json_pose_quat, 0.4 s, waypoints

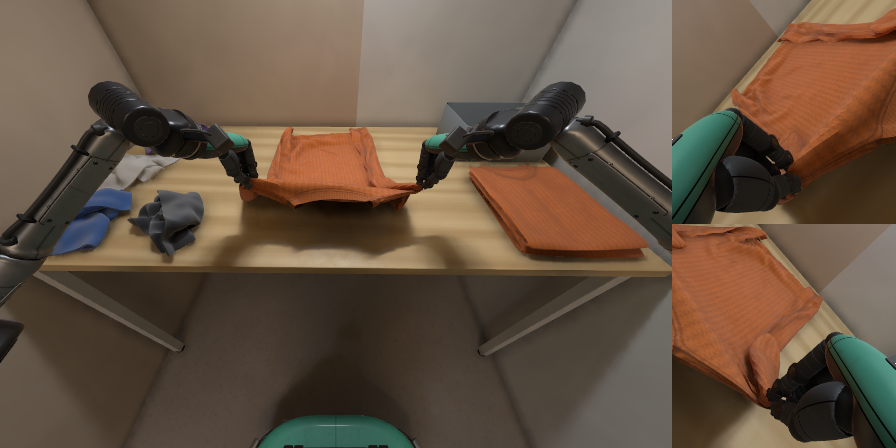R 570 -191 141, 12 4 -99, 93 33 13, 0, tips 14 44 123, 23 53 126, 5 42 123, -12 47 122, -28 49 109. L 573 188 142, 12 -4 -99, -93 34 -13, 0, tips 17 -43 125, 22 -57 127, 4 -46 125, -12 -47 121, -28 -49 109. Base. Head 0 34. Camera 177 0 425, 69 0 -72, 0 -100 0
{"right": {"position": [0.570, -0.191, 0.141], "rotation": [0.039, 0.575, 0.815, 0.052], "gripper": 0.000, "thumb": [0.014, 0.044, 0.123], "index": [0.023, 0.053, 0.126], "middle": [0.005, 0.042, 0.123], "ring": [-0.012, 0.047, 0.122], "little": [-0.028, 0.049, 0.109]}, "left": {"position": [0.573, 0.188, 0.142], "rotation": [0.040, -0.573, 0.817, -0.051], "gripper": 0.000, "thumb": [0.017, -0.043, 0.125], "index": [0.022, -0.057, 0.127], "middle": [0.004, -0.046, 0.125], "ring": [-0.012, -0.047, 0.121], "little": [-0.028, -0.049, 0.109]}, "base": [0.000, 0.000, 0.000], "head": [-0.001, 0.601]}

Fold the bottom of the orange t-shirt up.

{"right": {"position": [0.519, -0.192, 0.102], "rotation": [0.028, 0.576, 0.816, 0.036], "thumb": [0.022, 0.082, 0.099], "index": [0.017, 0.024, 0.112], "middle": [0.006, 0.035, 0.118], "ring": [-0.012, 0.048, 0.122]}, "left": {"position": [0.523, 0.188, 0.104], "rotation": [0.031, -0.574, 0.817, -0.037], "thumb": [0.022, -0.086, 0.097], "index": [0.019, -0.028, 0.113], "middle": [0.006, -0.035, 0.118], "little": [-0.028, -0.050, 0.109]}}
